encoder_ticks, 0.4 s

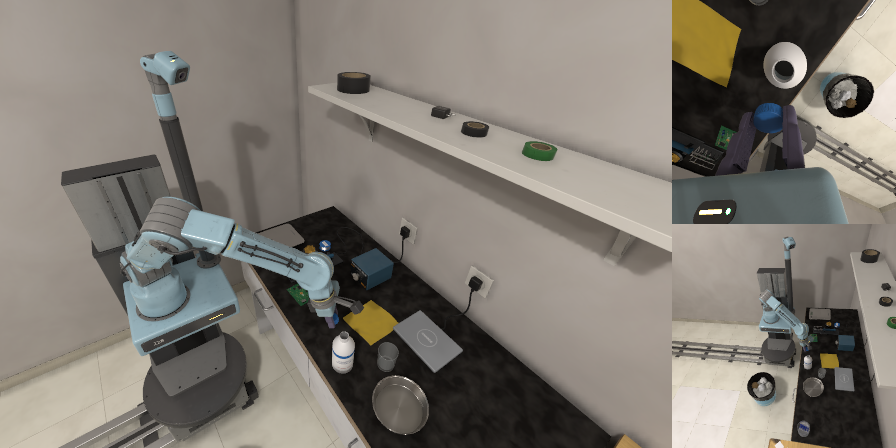R joints -14 42 41 92 -51 52 -172, 515 380 189, 16 17 -97, 71 -70 0, 31. Torso joints 448. Camera 966 72 919, -67 46 -59, 55 83 2
1894,2528,2514,3096,1469,2645,96,31,448

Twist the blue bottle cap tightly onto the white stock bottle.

1993,2611,2672,3068,1302,2721,89,0,449
